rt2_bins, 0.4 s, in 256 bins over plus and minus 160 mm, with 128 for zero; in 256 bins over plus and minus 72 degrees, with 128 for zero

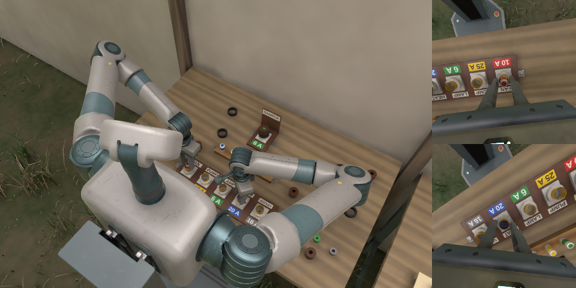R 380 -43 60, 0 0 -100, 64 77 0, 38. L 381 212 66, -1 -1 -100, 0 100 -1, 33. Base. Camera -150 -356 1292, 45 35 -82, 56 -83 -4

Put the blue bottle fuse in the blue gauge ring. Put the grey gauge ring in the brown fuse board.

0 129 92 150 128 128 128 168 147 121 154 129 127 128 178 128 128 128
